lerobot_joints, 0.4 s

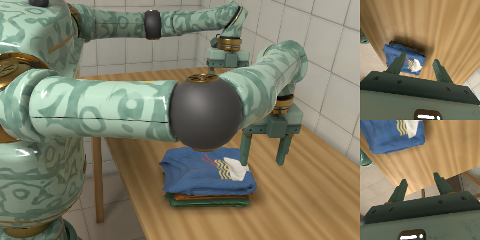R joints 113 33 -102 90 -111 104 -67, 537 -169 201, 0 0 -100, 100 0 0, 69. L joints 89 37 -66 90 131 -121 3, 537 165 202, -2 -21 -98, 100 -1 -2, 70. Torso joints 286. Base. Camera 251 -795 632, 15 87 -47, 99 -13 7
{"right_j1.pos": 113.0, "right_j2.pos": 33.5, "right_j3.pos": -101.6, "right_j4.pos": 90.2, "right_j5.pos": -111.0, "right_j6.pos": 103.8, "right_j7.pos": -67.3, "right_grip.pos": 62, "left_j1.pos": 88.6, "left_j2.pos": 36.5, "left_j3.pos": -66.5, "left_j4.pos": 90.3, "left_j5.pos": 131.4, "left_j6.pos": -121.1, "left_j7.pos": 3.4, "left_grip.pos": 64, "t1.pos": 286.2, "forward.pos": 0.0, "left.pos": 0.0, "turn_left.pos": 0.0}

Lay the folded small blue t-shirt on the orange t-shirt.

{"right_j1.pos": 115.2, "right_j2.pos": 38.5, "right_j3.pos": -102.1, "right_j4.pos": 93.8, "right_j5.pos": -111.1, "right_j6.pos": 105.0, "right_j7.pos": -69.2, "right_grip.pos": 62, "left_j1.pos": 90.4, "left_j2.pos": 41.4, "left_j3.pos": -67.3, "left_j4.pos": 93.9, "left_j5.pos": 133.7, "left_j6.pos": -123.0, "left_j7.pos": 4.4, "left_grip.pos": 64, "t1.pos": 286.2, "forward.pos": 0.0, "left.pos": 0.0, "turn_left.pos": 0.0}
